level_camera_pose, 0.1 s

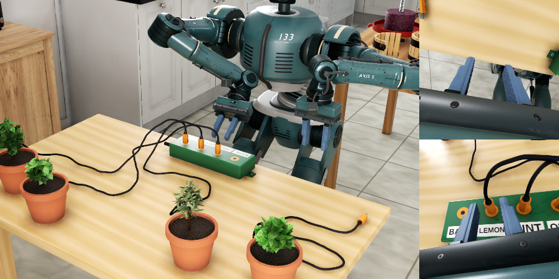R 46 757 1560, -38 54 -75, -89 0 45, 32. L 292 692 1384, 0 100 -1, -83 1 56, 44. Base. Camera 1613, 1 44 90, 100 -1 0
R511689640462554425411500545032 L573673596500600499417501556044 B500500500

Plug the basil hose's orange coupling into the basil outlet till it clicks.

R508680643464566434412499547032 L579678587505600506418501557044
